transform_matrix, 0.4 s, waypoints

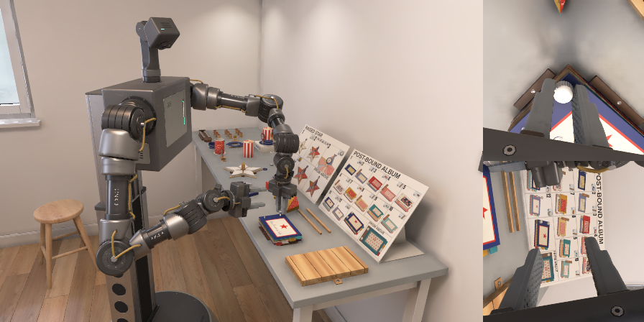R 462 -88 197, 72 68 -16, 5 18 98, 43. L 522 113 49, 0 0 -100, 84 -54 0, 19. Base. Camera 586 -1193 731, -16 93 -34, 98 18 1
right matrix: -0.692 0.046 0.721 0.462 0.715 0.181 0.675 -0.088 -0.099 0.982 -0.158 0.197; gripper: 0.043
left matrix: 0.542 0.840 0.002 0.522 0.840 -0.542 -0.001 0.113 0.000 0.003 -1.000 0.049; gripper: 0.019
base: 0.000 0.000 0.000

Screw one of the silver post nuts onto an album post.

right matrix: -0.692 0.046 0.720 0.462 0.715 0.181 0.675 -0.088 -0.099 0.982 -0.158 0.197
left matrix: 0.541 0.841 -0.004 0.525 0.841 -0.541 0.001 0.112 -0.001 -0.004 -1.000 0.048; gripper: 0.000
